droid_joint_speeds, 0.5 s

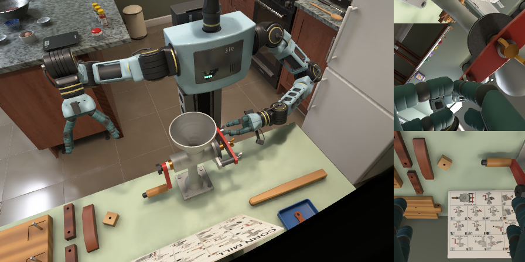R joints 115 122 -72 125 100 -99 -86, 298 -489 292, 50 0 -87, 0 100 0, 112, tips 19 -66 131, 19 66 131, -19 66 131, -19 -66 131. L joints 23 45 -56 125 -56 29 -39, 321 -67 154, -1 -100 0, 64 0 77, 0, tips 1 -1 132, 19 -13 106, -19 -13 106, -19 13 106. Torso joints 701. Base. Camera 835 -348 832, -62 21 -76, 37 93 -5

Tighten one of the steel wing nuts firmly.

[0.00, 0.00, 0.00, 0.00, 0.00, 0.00, 0.00, 0.00, 0.000, 0.000, 0.000, 0.000, 0.000, 0.000, 0.000, 0.000, 0.000, 0.000, 0.000, 0.000, -0.13, 0.13, 0.16, 0.04, 0.15, 0.11, -0.12, 1.00, 0.002, -0.001, -0.002, 0.000, 0.000, 0.000, 0.000, 0.000, 0.000, 0.000, 0.000, 0.000, 0.000, 0.000, 0.000, 0.000]
